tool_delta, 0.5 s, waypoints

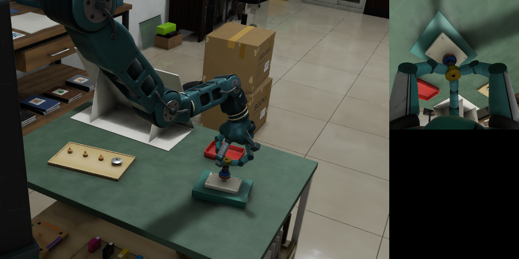R 144 767 1228, -22 98 0, -98 -22 3, 23, tips 0 -23 136, 17 10 135, -16 9 135. Base. Camera 871, 4 47 88, 100 -7 0

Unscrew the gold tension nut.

R503498499501515428486t500507496i492494494m506494496 B500500500
